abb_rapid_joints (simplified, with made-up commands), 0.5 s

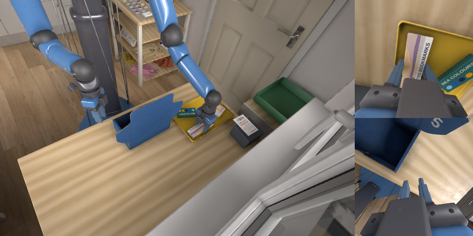R joints -24 0 107 -1 -96 -36, 438 -64 152, 17 5 -98, 85 -51 12, 25. L joints 22 30 40 0 -70 -95, 543 400 19, 0 0 -100, -96 -29 0, 49. Torso joints 777. Base. Camera 977 -39 834, -51 33 -79, 38 91 14
T_ROB_R: MoveAbsJ [-23.8,-0.4,106.8,-1.4,-96.4,-36.3], v10, fine, tool0;
T_ROB_R: g_MoveTo 24.9;
T_ROB_L: MoveAbsJ [21.8,29.9,40.4,0.1,-70.4,-94.7], v10, fine, tool0;
T_ROB_L: g_MoveTo 49.1;
Set_torso [776.6];
Set_base [0.0,0.0,0.0];

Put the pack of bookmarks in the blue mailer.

T_ROB_L: MoveAbsJ [22.6,22.7,66.9,0.0,-89.7,-95.5], v300, fine, tool0;
T_ROB_L: g_MoveTo 45.7;
